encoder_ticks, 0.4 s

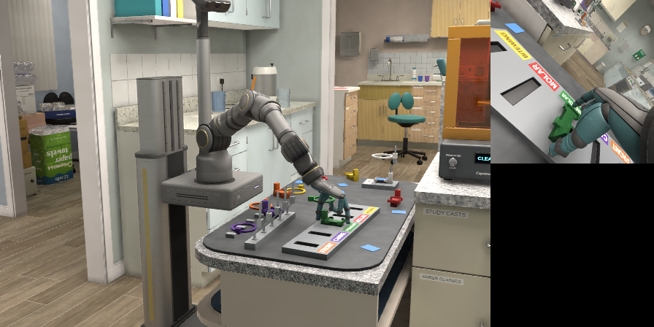R joints 23 55 -25 64 60 43 -65, 588 -305 41, 2 1 -100, 100 -9 1, 50, tips 12 -4 104, 12 81 105, 5 36 56. Torso joints 476. Base. Camera 970 -1709 481, -41 89 -19, 91 42 -1
2305,2669,1761,2772,2732,2542,1312,50,12,-4,104,12,81,105,5,36,56,476,0,0,2048

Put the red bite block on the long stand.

2290,2657,1731,2766,2735,2566,1328,50,12,-4,104,12,82,105,5,37,62,476,0,0,2048
